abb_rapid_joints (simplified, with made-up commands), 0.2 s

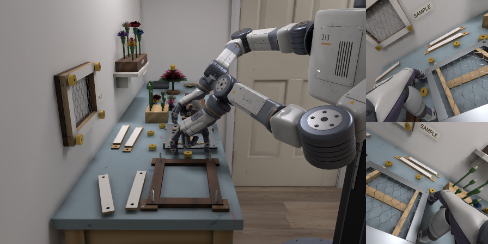R joints 70 79 -93 126 -144 57 -93, 472 -329 20, 4 15 -99, 95 -32 -1, 79, tips 13 0 125, 22 94 126, 6 94 125, -10 40 66, -21 39 60. L joints 62 12 -80 97 31 -78 77, 531 -94 21, -3 -15 -99, -99 15 1, 79, tips 12 0 125, 22 -94 126, 6 -94 125, -10 -40 66, -21 -39 60. Torso joints 637. Base. Camera 781 732 399, -25 -91 -32, -96 26 0
T_ROB_R: MoveAbsJ [69.6,79.5,-93.0,125.8,-143.7,57.0,-93.4], v10, fine, tool0;
T_ROB_R: g_MoveTo 79.5;
T_ROB_R: Set_thumb [12.6,-0.4,124.5];
T_ROB_R: Set_index [22.2,94.1,125.5];
T_ROB_R: Set_middle [6.1,94.2,125.3];
T_ROB_R: Set_ring [-9.7,40.2,66.3];
T_ROB_R: Set_little [-21.3,38.9,59.7];
T_ROB_L: MoveAbsJ [62.2,12.3,-79.6,97.4,30.8,-78.5,76.5], v10, fine, tool0;
T_ROB_L: g_MoveTo 79.5;
T_ROB_L: Set_thumb [12.3,0.4,124.5];
T_ROB_L: Set_index [22.1,-94.1,125.5];
T_ROB_L: Set_middle [5.9,-94.1,125.3];
T_ROB_L: Set_ring [-9.9,-40.0,66.2];
T_ROB_L: Set_little [-21.4,-38.9,59.6];
Set_torso [636.6];
Set_base [0.0,0.0,0.0];

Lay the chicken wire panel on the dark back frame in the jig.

T_ROB_R: MoveAbsJ [69.7,79.3,-92.9,126.1,-143.7,57.1,-93.4], v20, fine, tool0;
T_ROB_R: g_MoveTo 80.6;
T_ROB_R: Set_thumb [16.4,-1.4,124.5];
T_ROB_R: Set_index [25.1,94.2,125.5];
T_ROB_R: Set_middle [6.1,94.4,125.3];
T_ROB_R: Set_ring [-9.7,39.8,65.7];
T_ROB_R: Set_little [-21.0,38.8,59.0];
T_ROB_L: MoveAbsJ [62.1,12.0,-79.6,97.5,30.9,-78.4,76.6], v20, fine, tool0;
T_ROB_L: g_MoveTo 80.8;
T_ROB_L: Set_thumb [16.8,1.3,124.4];
T_ROB_L: Set_index [24.5,-94.9,125.6];
T_ROB_L: Set_middle [5.9,-94.2,125.3];
T_ROB_L: Set_ring [-10.7,-40.1,66.2];
T_ROB_L: Set_little [-21.0,-38.8,59.0];
Set_base [-0.2,0.1,0.0];
